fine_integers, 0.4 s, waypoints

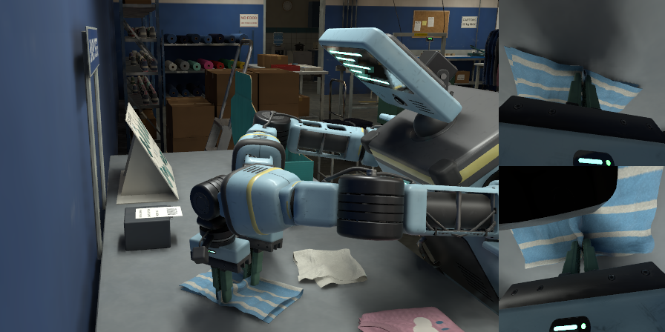R 520 -24 15, 9 9 -99, 70 -71 0, 8. L 589 34 15, -8 -7 -99, 70 -71 0, 4. Base. Camera 750 979 515, -21 -95 -24, -98 22 0
51990,-2351,1516,-28524,-11737,-1816,813,58858,3430,1513,28664,11786,-1596,397,0,0,0

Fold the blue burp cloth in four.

52062,-2415,2573,-28403,-11824,-1714,260,58903,3510,2547,28682,11797,-1643,336,-20,-20,0
